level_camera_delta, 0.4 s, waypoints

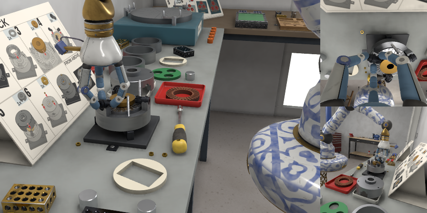R -125 326 728, 0 100 -1, 67 1 74, 28, tips 0 -22 147, 19 11 147, -20 11 147. Base. Camera 426, 0 42 91, 100 0 0

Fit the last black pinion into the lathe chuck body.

R505499506500500500499t500501500i500500500m500500500 B500500500
